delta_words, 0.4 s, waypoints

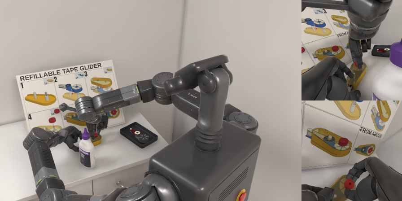R -197 854 1142, 0 100 1, 24 -1 97, 19, tips 14 29 124, 24 63 125, 7 63 126, -9 40 58, -21 40 52. L -243 865 1078, 55 81 19, -8 28 -96, 19, tips 15 -23 124, 15 -71 125, 6 -44 74, -10 -40 66, -21 -39 60. Camera 894, 2 51 86, 100 -5 0

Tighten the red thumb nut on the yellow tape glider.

R left 1 down 1 ccw 16 open 6t501496500i500504500m500502499r500500501l500500501 L right 1 down 7 near 1 tipnear 1 close 2t500500500i500503499m499500500r500500500l500500500
